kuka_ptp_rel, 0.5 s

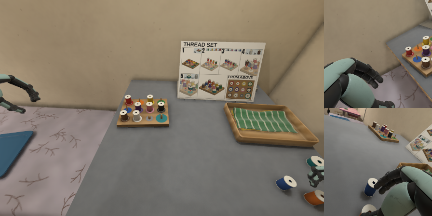R joints 108 136 -116 114 164 -75 -36, 306 -435 74, -24 30 -92, 76 65 2, 46, tips 13 10 105, 18 69 105, 3 69 105. L joints 67 122 -43 115 135 -57 43, 477 366 232, 0 -33 -94, -100 -3 1, 36, tips 13 -15 104, 18 -64 105, 3 -64 105. Torso joints 142. Base. Head 0 28. Camera 222 -1 454, 73 0 -69, 0 -100 0

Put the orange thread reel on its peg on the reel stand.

R: PTP_REL {A1 2.10, A2 -1.32, A3 -7.45, A4 -2.25, A5 -1.15, A6 3.10, A7 -5.95}
L: PTP_REL {A1 -0.19, A2 -0.20, A3 -0.11, A4 0.06, A5 -0.35, A6 0.23, A7 0.06}
L: GRIP(36.8)
SET_torso({t1 1.4})
